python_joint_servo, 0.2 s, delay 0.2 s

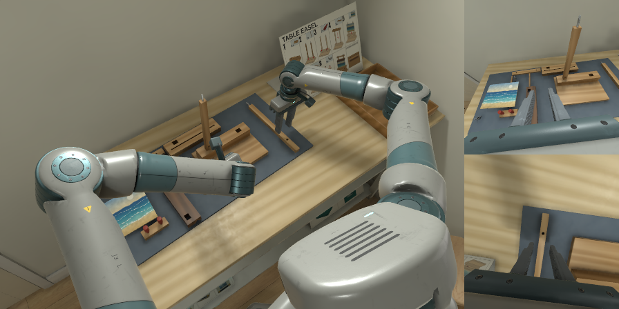R joints 66 62 -79 84 -100 79 25, 602 -515 73, 0 0 -100, 5 100 0, 42. L joints 102 -3 -111 118 -129 90 -54, 562 -107 240, 71 -2 -70, -3 -100 0, 35. Torso joints 774. Base. Camera 97 144 1061, 44 -36 -82, -63 -77 -1
right.servo_j([1.155, 1.090, -1.371, 1.469, -1.742, 1.381, 0.429])
right.gripper.move(0.042)
left.servo_j([1.778, -0.055, -1.945, 2.053, -2.251, 1.563, -0.943])
left.gripper.move(0.035)
torso.move(0.774)
base.move(0.000, 0.000, 0.000)

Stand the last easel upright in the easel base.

right.servo_j([1.140, 1.082, -1.375, 1.456, -1.754, 1.361, 0.420])
left.servo_j([1.778, -0.055, -1.945, 2.053, -2.248, 1.564, -0.943])
